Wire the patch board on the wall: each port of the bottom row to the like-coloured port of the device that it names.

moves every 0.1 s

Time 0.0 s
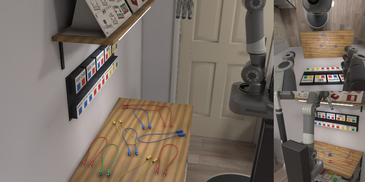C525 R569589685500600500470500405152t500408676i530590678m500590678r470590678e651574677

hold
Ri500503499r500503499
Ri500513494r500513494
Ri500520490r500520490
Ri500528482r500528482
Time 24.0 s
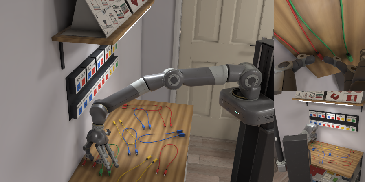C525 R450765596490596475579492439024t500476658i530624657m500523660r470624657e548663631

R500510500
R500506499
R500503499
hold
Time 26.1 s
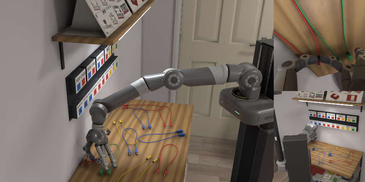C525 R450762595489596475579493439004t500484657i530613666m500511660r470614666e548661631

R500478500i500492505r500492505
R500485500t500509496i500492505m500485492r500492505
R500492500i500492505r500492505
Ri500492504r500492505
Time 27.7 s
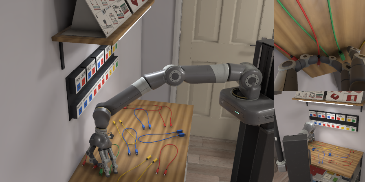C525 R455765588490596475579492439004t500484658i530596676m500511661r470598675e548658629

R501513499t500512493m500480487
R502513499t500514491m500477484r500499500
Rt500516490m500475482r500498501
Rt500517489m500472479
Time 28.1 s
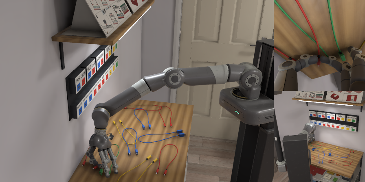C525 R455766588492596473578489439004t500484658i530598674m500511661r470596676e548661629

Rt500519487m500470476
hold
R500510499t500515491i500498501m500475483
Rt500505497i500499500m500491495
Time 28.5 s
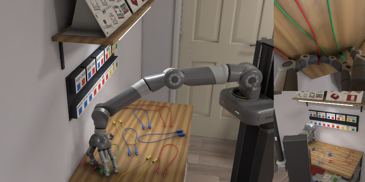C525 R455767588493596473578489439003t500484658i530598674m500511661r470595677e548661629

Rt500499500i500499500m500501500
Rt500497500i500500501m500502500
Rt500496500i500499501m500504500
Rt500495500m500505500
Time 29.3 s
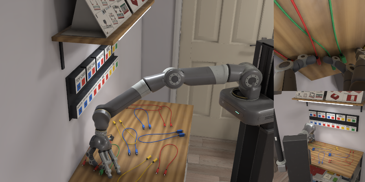C525 R455768588491596474579491439019t500478656i530617663m500521660r470612668e548661629

Ri500516487r500510492
Rt500498502i500507494m500501500r500510492
Ri500501499r500508493
Rt500497503
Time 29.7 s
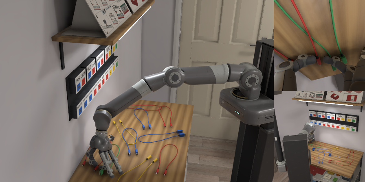C525 R455768588489596475579493439019t500478656i530626656m500521659r470623658e548659629

Rm500501501
Rt500497503r500503497
R499502500t500497503
R497501499
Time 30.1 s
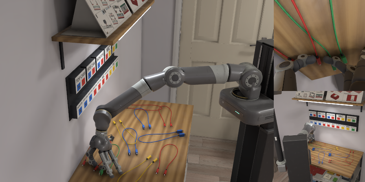C525 R455768588489596475579493439020t500478657i530625657m500521660r470622659e548659629

R496502499t500497503
R496504500t500497503
hold
Rt500496503
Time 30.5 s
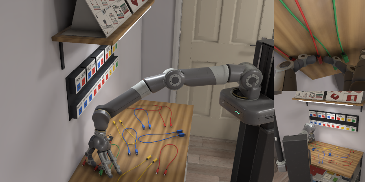C525 R454768588489596475579493439020t500478658i530625657m500522660r470622659e548662628

Rm500499500
hold
Rt500501502m500495500r500502498
Rt500503501m500495500
Rt500504501m500495500
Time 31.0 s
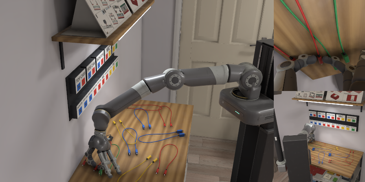C525 R453768588489596475579493439014t500480658i530625657m500518660r470622660e548662628

Rt500503500m500495499
Rt500503501m500495500
Rt500503500m500495500
Rm500495500
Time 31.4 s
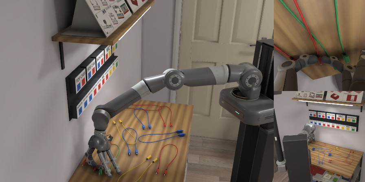C525 R453768588489596475579493439008t500483657i530625657m500514661r470621660e548662628

Rt500502498i500498501m500493496
Rt500510494i500495504m500481488r500499500
R501503499t500517490i500493506m500472480r500496503
Rt500518489i500492506m500471478r500493506
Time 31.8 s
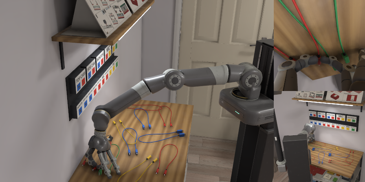C525 R453768588489596475579493439004t500484656i530620661m500512660r470616665e548662628

Rt500518490i500492506r500494504
Ri500492506m500470478r500496503
Rt500518489i500492506r500496503
Rm500469477r500494504
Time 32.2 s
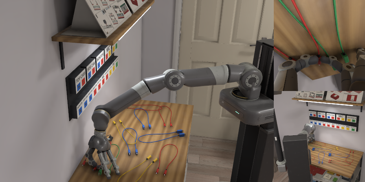C525 R454768588490596475579492439004t500485656i530616664m500512661r470611669e548663628

Rt500519489i500492505r500497502
hold
Ri500492505r500499500
R499502500
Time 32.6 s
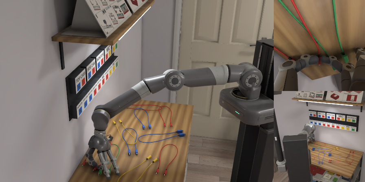C525 R454768588490596474579492439003t500486657i530614665m500512661r470607671e548663628

R499499500t500519488i500492505m500468476r500497501
R499494500r500495503
R499485501i500492505r500494503
R499478501t500518489i500492505m500469478r500493503
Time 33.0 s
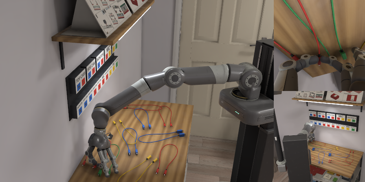C525 R453764588490596475579492439003t500486657i530606670m500512661r470601674e548659628

R500475500t500515491i500492505m500474482r500494503
R500478500t500512493i500492504m500479486r500492504
R500485500t500509495i500491504m500483490r500493503
R500492500i500491504r500496501
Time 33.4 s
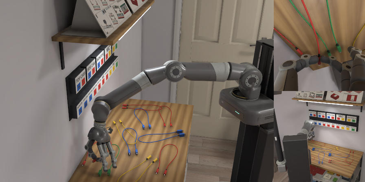C525 R453756588489596475579493439003t500485658i530597675m500512661r470592678e549651629

R500497500i500495503
hold
hold
R500498500i500501499r500502499
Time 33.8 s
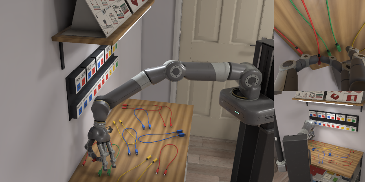C525 R453755588490596475579493439003t500485658i530593677m500512661r470592677e549651629

R500494500
R501486500499501500500
R502478501498502500500
R504467502495505501500
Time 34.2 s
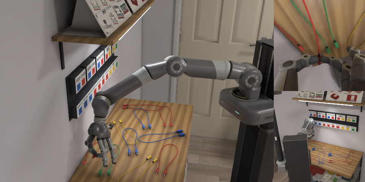C525 R454750588489596474578492438003t500485658i530594676m500512661r470594676e549645631

R507459503491509501500e511452520
R510450505487512501500t500510494m500481488
R512446505484514501500
R513445506483514500500t500512493m500478486r500501500
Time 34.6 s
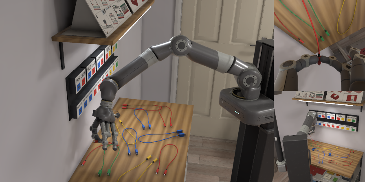C525 R458726590479588457564479426003t500485658i530594676m500512661r470594676e556623643

R513446506482514499500t500514491m500476483
R513445505481514498500t500516490m500473481
R513445505481513497500t500518488m500470478
R512445505480512497500t500520486m500468475
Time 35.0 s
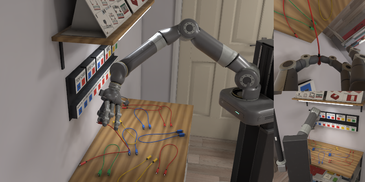C525 R464702591470575440547457423003t500485658i530594676m500512661r470595676e567607659

R512445505480512497500
R512445505479511496500
R512445505479510495500e525486529
R512446505479509494500e525487526
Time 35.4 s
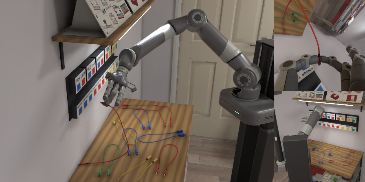C525 R469677593463557426530433433003t500486658i530594676m500512661r470595676e578598673

R512446504478508494500e525490525
R512445505478508494500
R512446505478507494500
R512448505478505494500
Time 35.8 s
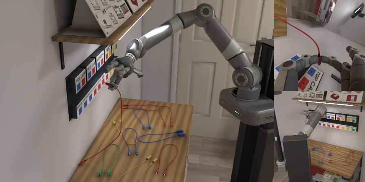C525 R475653595457535417516412455003t500486658i530594676m500512661r470595676e590593682

R511453507479504494500
R509464512480503494500
R508478518483502495500
R506496526486502496500
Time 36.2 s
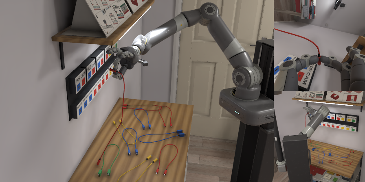C525 R478640600455518413507403476003t500486658i530594676m500512661r470595676e597594691

R504512532488501497500
R503526537491500498500
R503535540493500498500
R503539542494500498500t500518488m500470478r500499500
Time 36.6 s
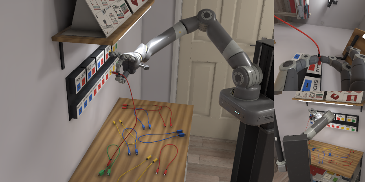C525 R480651618454507411503400491003t500486658i530594676m500512661r470595676e598605704

R503540542494500498500t500519486m500468475
R502539542494500498500
R502539542495500498500
R503539541495499498500e498531516
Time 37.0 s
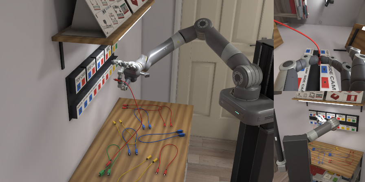C525 R481669636454500411500400500003t500486658i530594676m500512661r470594676e599620714

R502538541495500498500t500518488m500471478
R499536539495500498500t500520486m500468475
R497533536495500498500t500518487i500499501m500470477
R492526529497500498500t500515490i500496502m500474482r500497502
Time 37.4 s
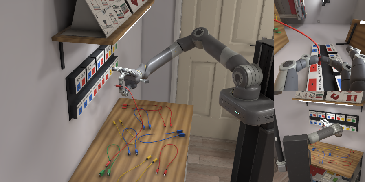C525 R481684653454495411497400508003t500486658i530594676m500512661r470594676e597635720

R487519523498500499500t500512492i500495502m500479486r500496502
R483511516t500510494i500497501m500482489
R481506510499500499500i500501500m500483490r500499500
R483502505i500503499m500482489r500502499
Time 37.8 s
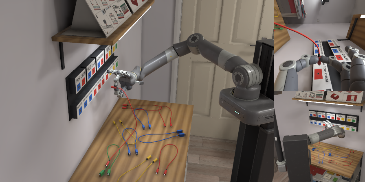C525 R473688660455493411496401510003t500485658i530592678m500512661r470590678e591643719

R488501503m500483490r500503499
R493499502r500503499
R497499500i500501499
R498499500
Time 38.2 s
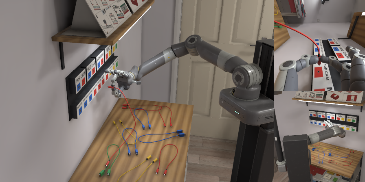C525 R471688660454493411496401510003t500485658i530593677m500512661r470593677e589645717

hold
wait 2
Ri500501500r500498500
hold
Rr500497500
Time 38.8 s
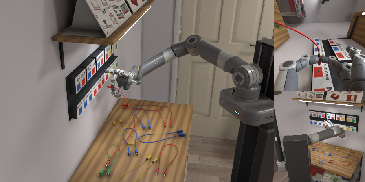C525 R470688660454493411496401510003t500485658i530595676m500512661r470590677e589645717

Rr500496500
Rr500496500
Rr500495501
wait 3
Rr500495500
hold
Rr500495500
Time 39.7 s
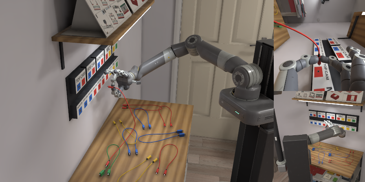C525 R470688660454493411496401510003t500485658i530595676m500512661r470581678e589645717

Rr500494500
hold
Rr500496500
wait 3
R498500500
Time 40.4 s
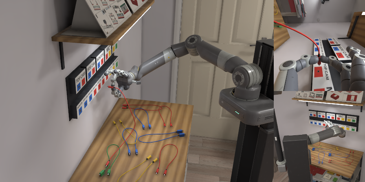C525 R470688660454493411496401510003t500485658i530595676m500512661r470575678e589645717

R495501500501500500500
R489502501503500500500
R484502502503501500500
R484502502503501500500
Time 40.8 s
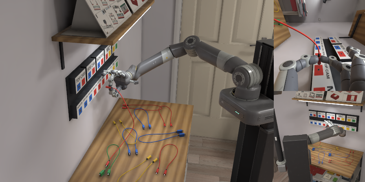C525 R466689661454496411496400507003t500485658i530595676m500512661r470575678e585646715

R486502502
R489500502
R492500502
R493500502
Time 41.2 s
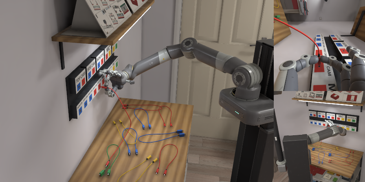C525 R461689662454497411496400505003t500485658i530595676m500512661r470575678e581648712

R494500502
R497500504
R499500506
R499500506
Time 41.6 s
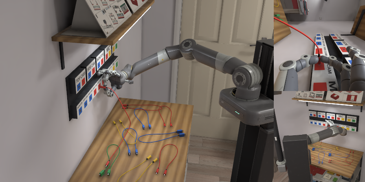C525 R460689663454497411496400505003t500485658i530595676m500512662r470575678e580650711

R499500504
hold
hold
hold
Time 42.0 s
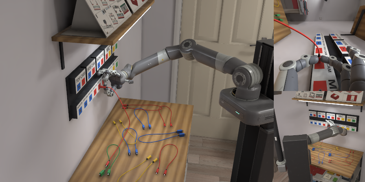C525 R460689664454497411496400505003t500485658i530595676m500512662r470575678e580650711

hold
hold
R498500502
R497500502
R495500502
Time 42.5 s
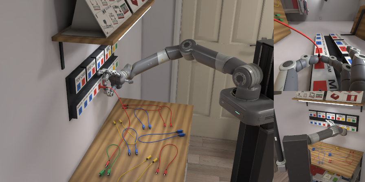C525 R459689664454497411496400505003t500485658i530595676m500512662r470575678e580650711

R493500502
R494500502
R494501503
hold
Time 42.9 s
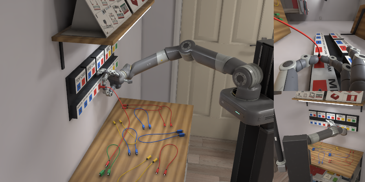C525 R458689664454497411496400505003t500485658i530595676m500512662r470575678e579651710

hold
hold
hold
hold
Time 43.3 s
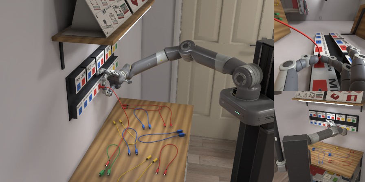C525 R458689664454497411496400505003t500485658i530595676m500512662r470575678e578651710

R497501502
R496501502
hold
R495501503
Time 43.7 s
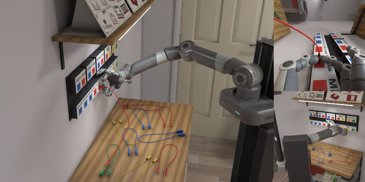C525 R457689664454497411496400505003t500485658i530595676m500512662r470575678e578652710

hold
hold
R495500503
hold
R494500503
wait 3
R494500503r500499500
hold
